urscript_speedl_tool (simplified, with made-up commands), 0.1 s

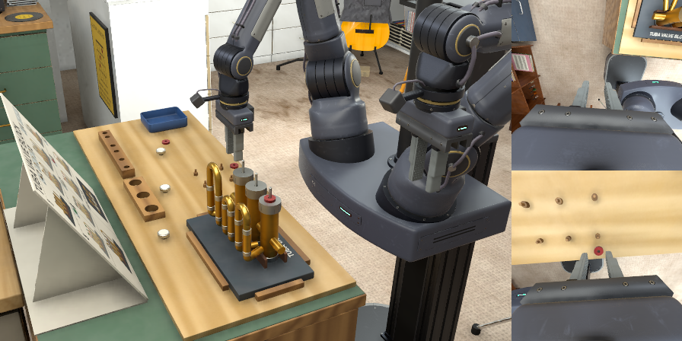R -46 669 1307, 0 100 0, -44 0 90, 33. L 259 459 814, 0 100 0, -44 0 90, 29. Base. Camera 1583, 0 48 88, 100 -1 0

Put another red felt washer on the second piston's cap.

right: speedl(in_tool([0.000, 0.000, 0.000, 0.00, 0.00, 0.00]), a=5)
right: rq_move(178)
left: speedl(in_tool([0.000, 0.000, 0.000, 0.00, 0.00, 0.00]), a=5)
left: rq_move(188)
set_base([0.000, 0.000, 0.00])
